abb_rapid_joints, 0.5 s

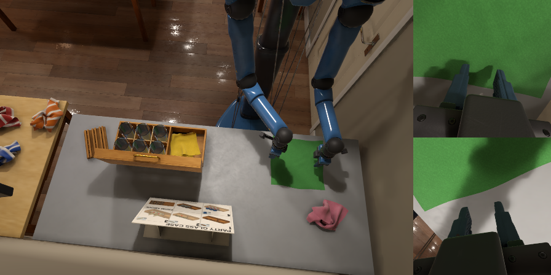R joints -35 15 77 0 -92 -42, 449 39 898, 0 0 -100, 97 -24 0, 38. L joints 9 5 84 0 -89 -100, 462 277 866, 0 0 -100, -100 1 0, 39. Torso joints 825. Base. Camera 965 -260 2255, -39 -4 -92, -9 100 0
T_ROB_R: MoveAbsJ [-34.6,15.1,76.6,-0.1,-91.8,-41.5], vmax, fine, tool0;
T_ROB_R: g_MoveTo 37.9;
T_ROB_L: MoveAbsJ [9.0,5.2,83.8,-0.3,-89.0,-99.7], vmax, fine, tool0;
T_ROB_L: g_MoveTo 39.4;
Set_torso [825.3];
Set_base [0.0,0.0,0.0];

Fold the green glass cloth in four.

T_ROB_R: MoveAbsJ [-39.2,23.6,58.1,0.2,-81.5,-50.0], vmax, fine, tool0;
T_ROB_R: g_MoveTo 40.9;
T_ROB_L: MoveAbsJ [8.9,5.8,79.4,-0.3,-85.1,-99.6], vmax, fine, tool0;
Set_base [0.0,0.1,0.0];
